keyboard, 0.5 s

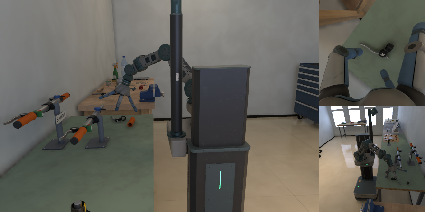R -289 399 1529, -40 92 1, 9 5 -99, 77, tips 0 -46 158, 124 0 138, 0 50 158, -124 0 138. Base. Camera 496, -1 26 97, 100 2 0

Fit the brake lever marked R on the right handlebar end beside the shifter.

> f22 s21 i3 q17 l17 x19 thumb 0 3 0 middle 0 -6 0
